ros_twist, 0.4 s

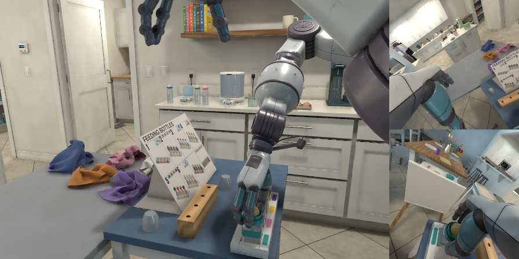R 595 38 105, 1 0 -100, 35 94 0, 63, tips 21 16 153, 30 100 155, 6 99 154. L 715 213 568, 0 0 -100, -100 0 0, 119, tips 22 14 152, 30 -130 154, 6 -130 154. Base. Camera 529 785 535, 29 -93 -25, -96 -29 -2

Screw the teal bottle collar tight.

right_twist: {linear: {x: 0.000, y: 0.000, z: -0.004}, angular: {x: 0.00, y: 0.00, z: 0.00}}
right_gripper: {position: 0.054}
right_thumb: {thumb_x: 0.000, thumb_y: 0.015, thumb_z: 0.000}
right_index: {index_x: 0.000, index_y: -0.011, index_z: 0.000}
right_middle: {middle_x: 0.000, middle_y: -0.013, middle_z: 0.000}
left_twist: {linear: {x: 0.000, y: 0.000, z: 0.000}, angular: {x: 0.00, y: 0.00, z: 0.00}}
left_gripper: {position: 0.119}
left_thumb: {thumb_x: 0.000, thumb_y: 0.000, thumb_z: 0.000}
left_index: {index_x: 0.000, index_y: 0.000, index_z: 0.000}
left_middle: {middle_x: 0.000, middle_y: 0.000, middle_z: 0.000}
cmd_vel: {linear: {x: 0.000, y: 0.000}, angular: {z: 0.000}}
